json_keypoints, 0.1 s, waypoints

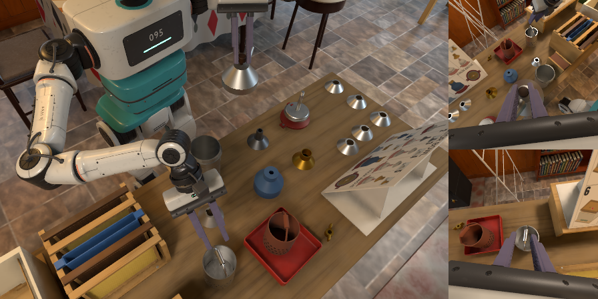R 636 -244 222, 53 -6 -85, -34 -93 -15, 34. L 372 118 400, 41 -36 -84, -65 -76 0, 23. Base. Camera 824 -438 958, -39 44 -81, 72 70 3
{"right": {"points": [571.9, -237.0, 323.6, 644.8, -219.2, 226.1, 626.3, -269.3, 218.1]}, "left": {"points": [322.8, 160.6, 500.4, 358.5, 101.5, 400.0, 386.4, 133.7, 399.9]}, "base": [0.0, 0.0, 0.000]}

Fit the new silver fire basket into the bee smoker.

{"right": {"points": [571.0, -242.2, 309.1, 642.9, -224.9, 210.9, 624.9, -275.3, 203.7]}, "left": {"points": [322.7, 160.5, 501.1, 365.5, 109.7, 400.6, 379.2, 125.6, 400.7]}, "base": [0.5, 0.0, 0.000]}
